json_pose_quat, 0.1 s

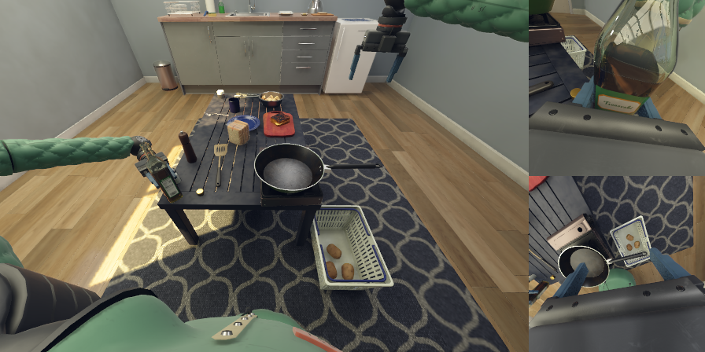R 852 -194 455, 0 0 -100, 0 -100 0, 110. L 527 506 127, -50 -80 -33, -85 53 0, 62. Camera 130 12 653, 68 15 -71, 21 -98 0
{"right": {"position": [0.852, -0.194, 0.455], "rotation": [0.001, -1.000, 0.000, 0.001], "gripper": 0.110}, "left": {"position": [0.527, 0.506, 0.127], "rotation": [0.508, 0.393, -0.713, 0.281], "gripper": 0.062}}

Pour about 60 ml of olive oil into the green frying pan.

{"left": {"position": [0.527, 0.507, 0.160], "rotation": [0.508, 0.393, -0.713, 0.280], "gripper": 0.051}}
